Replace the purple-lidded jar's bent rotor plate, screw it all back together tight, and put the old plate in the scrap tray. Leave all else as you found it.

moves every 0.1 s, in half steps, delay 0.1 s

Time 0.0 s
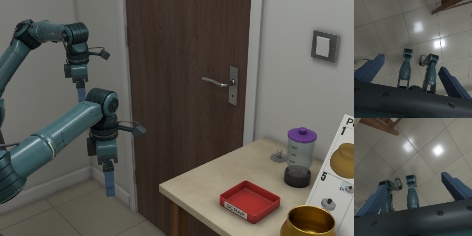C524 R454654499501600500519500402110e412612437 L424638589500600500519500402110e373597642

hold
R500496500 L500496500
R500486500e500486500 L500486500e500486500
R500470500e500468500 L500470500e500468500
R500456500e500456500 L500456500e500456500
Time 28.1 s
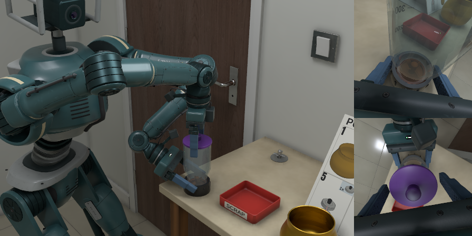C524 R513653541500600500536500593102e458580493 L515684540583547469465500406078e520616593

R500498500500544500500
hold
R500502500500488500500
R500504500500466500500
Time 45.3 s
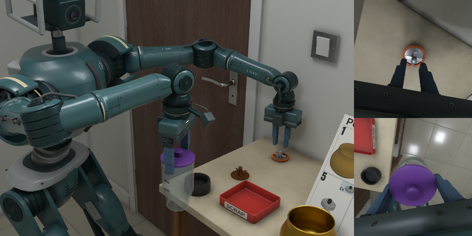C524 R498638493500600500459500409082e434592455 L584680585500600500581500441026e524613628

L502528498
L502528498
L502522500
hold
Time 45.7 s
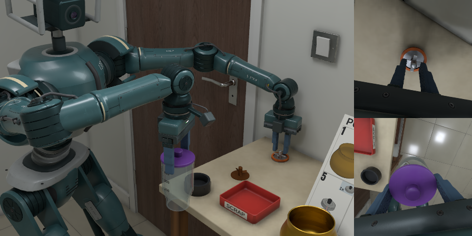C524 R498638493500600500459500409082e434592455 L584686585500600500581500441026e524616627

L500504500
hold
L500500500500500500481
hold
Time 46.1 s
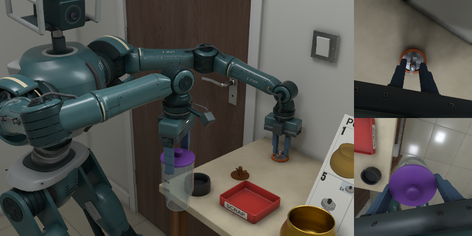C524 R498638493500600500459500409082e434592455 L584687585500600500581500441026e524616627

hold
hold
hold
hold
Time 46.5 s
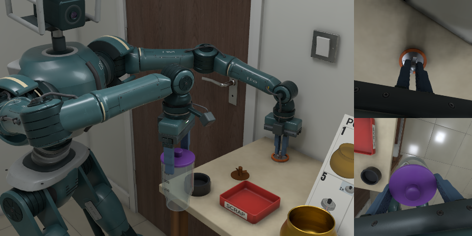C524 R498638493500600500459500409082e434592455 L584687585500600500581500441012e524616627

hold
L500500500500500500504
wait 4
L500484500
L498464498500502500500
L486440492500508500500
L468430482500516500500
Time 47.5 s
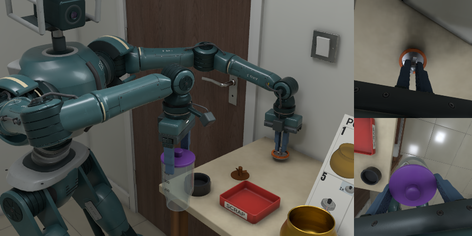C524 R498638493500600500459500409082e434592455 L583680584500600500579500439012e524613628

L438448463500530500500e491458530
L411478448500546500500
L397496440500554502500
L397500438500552502500
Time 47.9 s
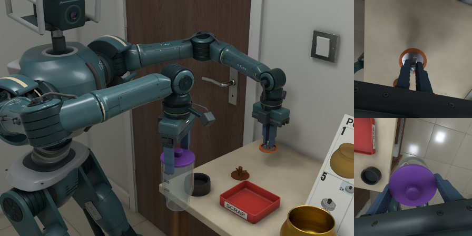C524 R498638493500600500459500409082e434592455 L567673574501600500558500419012e522607634

L397500438500552502500
L394500436500554500500
L397500438500554500500
L399500438500554500500
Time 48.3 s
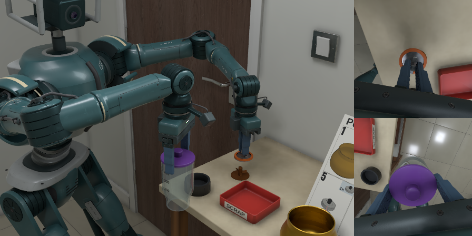C524 R498638493500600500459500409082e434592455 L545673561501600500523500403012e523606631

L397500438500554502500e504492458
L397500438500554502500e503490453
L401500441500550500500e502492447
L408500444500546500500e501498441
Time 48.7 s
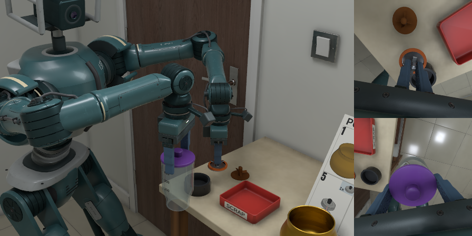C524 R498638493500600500459500409082e434592455 L524673548501600500484500401012e523604621

L431500458500536502500e500498455
L454500474500524502500
L479500488498512500500
hold
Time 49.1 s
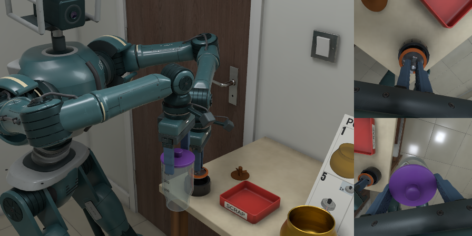C524 R498638493500600500459500409082e434592455 L513673541500600500465500406012e523604614

hold
hold
L500508500
L500518502
L500522502
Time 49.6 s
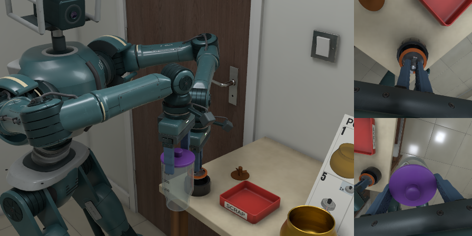C524 R498638493500600500459500409082e434592455 L513674541500600499465500406012e523605614

L500522502
L500524500
L500524500
L500522500
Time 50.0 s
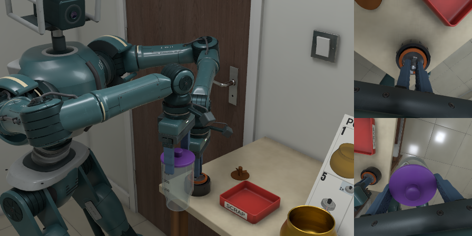C524 R498638493500600500459500409082e434592455 L513679541500600500465500406012e523607614

L500520500500500500512
hold
L500504500
hold
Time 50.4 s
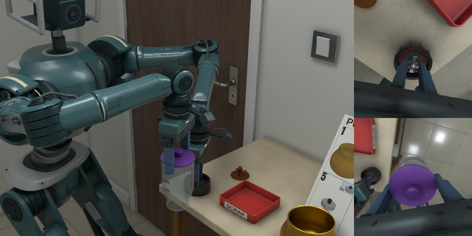C524 R498638493500600500459500409082e434592455 L513683541500600500465500406024e524609613

L500498500
L500490500
L500480500
L500476500
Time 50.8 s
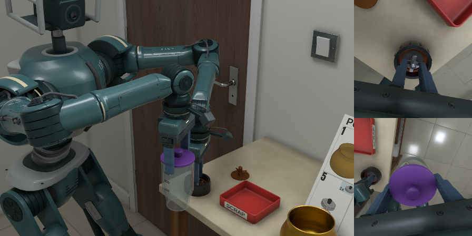C524 R498638493500600500459500409082e434592455 L513681541500600500465500406024e524608614

L500478500
L500486500
hold
hold
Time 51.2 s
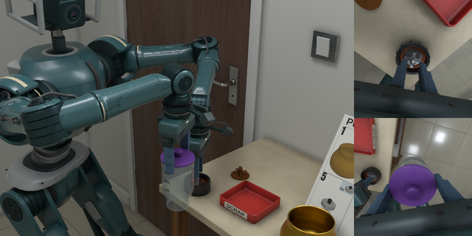C524 R498638493500600500459500409082e434592455 L513677541500600500465500406024e523606614

hold
L498500500499500494540
L498500500495500487540
L498500500491500471540
L500500500486498460540
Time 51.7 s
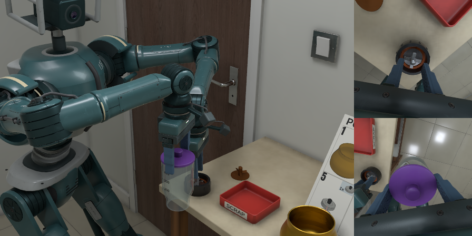C524 R498638493500600500459500409082e434592455 L513678541511599496465500406045e523605614

L498500500483500452540
R500500502500498500500 L498500502480500449540
R505500517500494500500 L500504502480500447537
R511502537500486500500 L502508500482500446500
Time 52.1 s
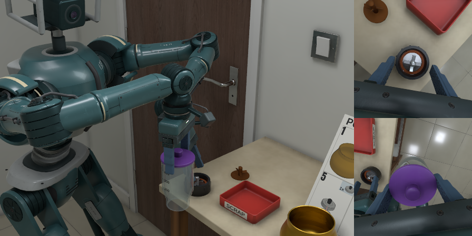C524 R498638494500600500461500408082e434592456 L513678541546587484466500406081e523602611

R521504567500472500500 L504514499481500444500
R530506594500462500500 L504518497480500447500
R535506611500456500500 L504518497481500451500
R536506617502454500500e569496573 L504516497481500455500
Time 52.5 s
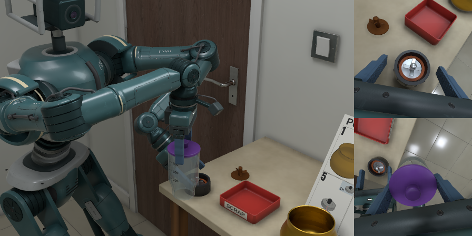C524 R504640512499600500485500401082e446592465 L514681541575561473466500406100e521609598

R536506615502454498500 L507516497488500468500
R535508611500454498500 L511516496495500483500
R531520598500460500500 L509512496
R525532577502468500500
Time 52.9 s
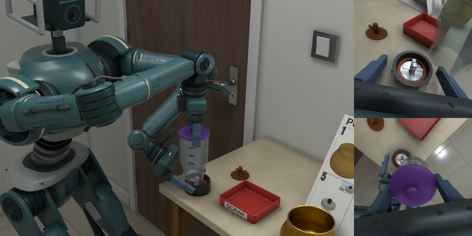C524 R511642535500600499517500402082e459593482 L515684540583547470466500406100e519615592

R512538544502482500500
R505534515
R500522502
hold
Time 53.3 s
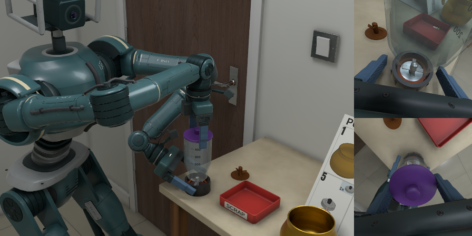C524 R513649541500600500525500403082e462597486 L515684540583547470466500406100e519615592

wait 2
R500498498
hold
R500500498
R500504498
R500506500
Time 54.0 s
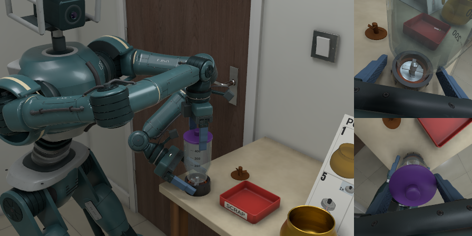C524 R513650541500600500525500403082e462597485 L515684540583547470466500406100e519615592

R500508500
R498508500
R498510500
R500510500
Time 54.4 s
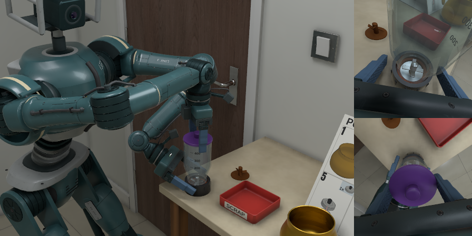C524 R513652541500600500525500403082e462598485 L515684540583547470466500406100e519614592

R500510500
R500508500
R500498500
hold
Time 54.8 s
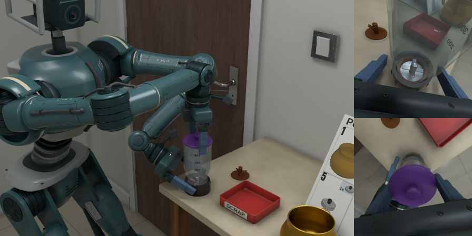C524 R513653541500600500525500403082e462599485 L515684540583547470466500406100e519614592

hold
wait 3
L500500500500500500465
hold
hold
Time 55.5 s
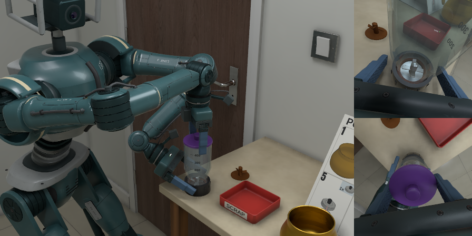C524 R513653541500600500525500403082e462599485 L515684540583547470466500406091e519615592

hold
hold
hold
R500500500500502500500
R500500500500520500500
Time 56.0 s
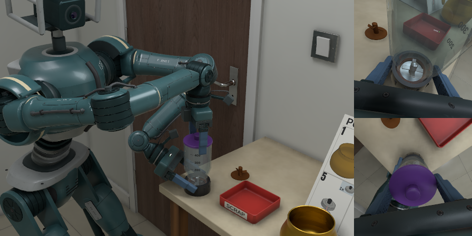C524 R513653541500600500525500403082e462599485 L515684540583547470466500406078e519615592

R500500500500542500500
R500500500500572500500
R500500500498594500500
R500500500498606500500
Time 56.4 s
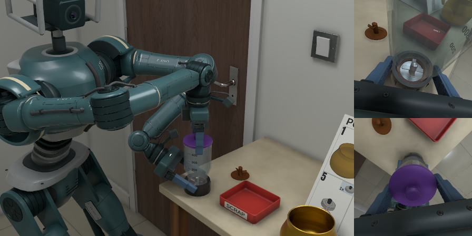C524 R513653541500600500487500401082e462598485 L515684540583547470466500406078e519615592

R500500500498608500500
R500500498500608500500e496480503
R500500498498610500500
R500500498498608500500
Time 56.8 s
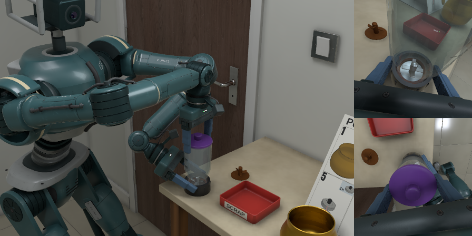C524 R513653541500600501420500440082e461594486 L515684540583547470466501406078e519614592

R500500500498608500500
R500500498498610500500
R500500498498610500500
R498500498500610500500e495478507
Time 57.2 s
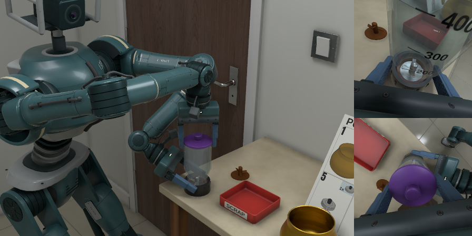C524 R513653541500600500401500514082e461591487 L515684540583547470466500406078e519614592

R498500500500610500500
R500500500498606502500
R500500500498608502500
R500498498500610500500
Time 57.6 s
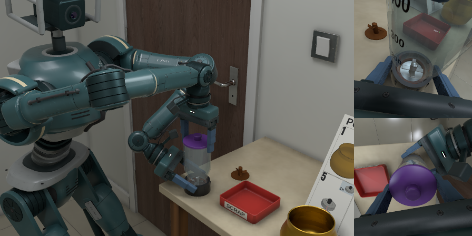C524 R513653541500600500440500580082e460587489 L515684540583547470466500406078e519614592

R498498498500608500500e494474511
R500498500500608500500
R500500500498608500500
R500500500498610500500
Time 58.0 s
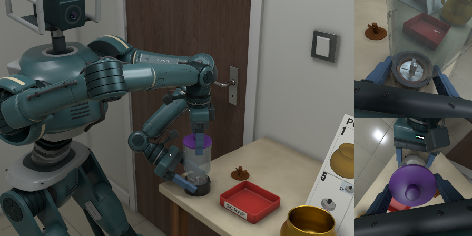C524 R513653541500600500515500599082e459582491 L515684540583547470466501406078e519614592

R500498498500608500500
R500498498500608500500e492472520
R500498500498610500500
R500498500498610500500
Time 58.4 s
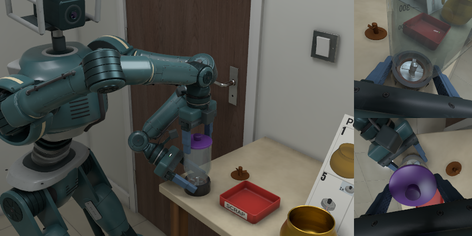C524 R513653541500600501581500559082e457577495 L515684540583547470466501406078e519615592

R500498498498608500500
R500498498498608500500
R500498498498604500500
R500498500498568500500
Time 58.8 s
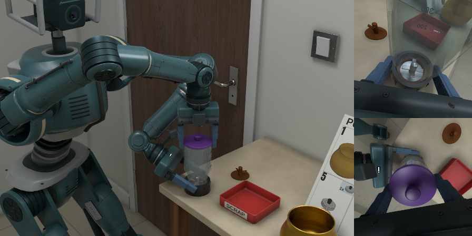C524 R513653541500600500599500483082e456572500 L515684540583547470466501406078e519614592

R500498500500528500500
hold
hold
R500498500500498500520
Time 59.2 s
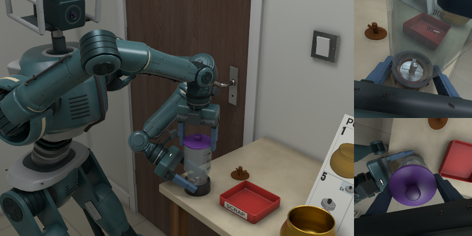C524 R513653541500600500593500463082e455571501 L515684540583547470466501406078e519614592

R500498500500488500500
R500500500500452500500
R498502500500414500500
R498502500500394500500
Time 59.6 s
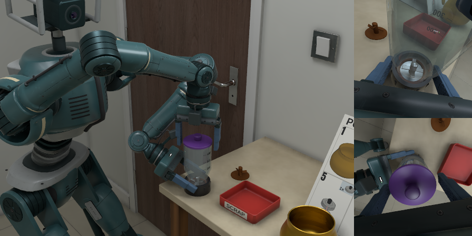C524 R513653541500600500599500486102e456574498 L515684540583547470466500406078e519615592

R500500500500390500500
R500500500500390500500
R500500500500388500500e507522482
R498502500500388500500
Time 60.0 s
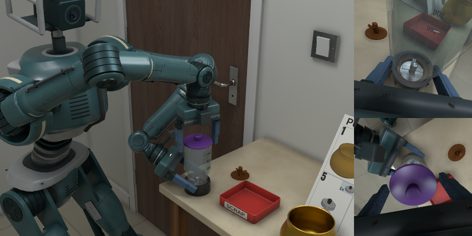C524 R513653541500600500579500561102e458579494 L515684540583547470466500406078e519615592

R500500500500390500500
R500500500502390500500
R500500502502390500500
R500502500500390500500
